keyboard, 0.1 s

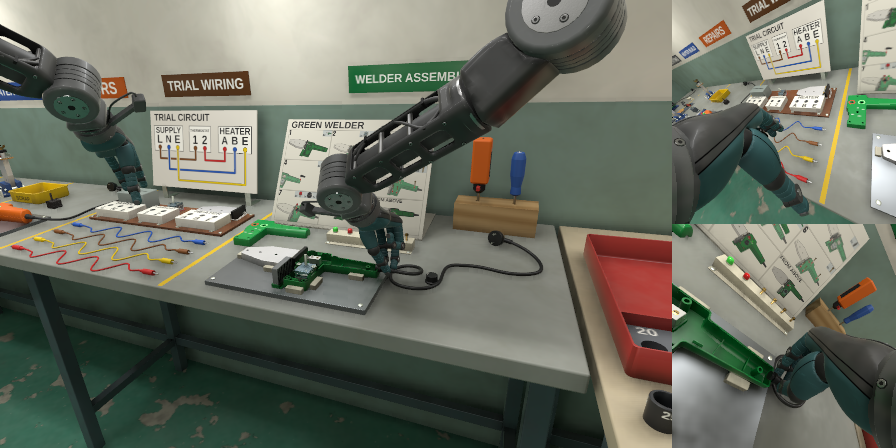R 82 362 697, 21 97 -9, 51 -3 86, 3, tips 12 39 123, 24 57 126, 6 56 125, -10 43 56. L -391 204 750, 14 99 6, 37 1 -93, 96, tips 15 12 123, 21 -106 124, 4 -106 125, -13 -107 122. Base. Camera 399, -2 36 93, 100 4 0

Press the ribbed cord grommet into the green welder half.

R> f1 x3 thumb 0 2 -1 index 0 -1 -1
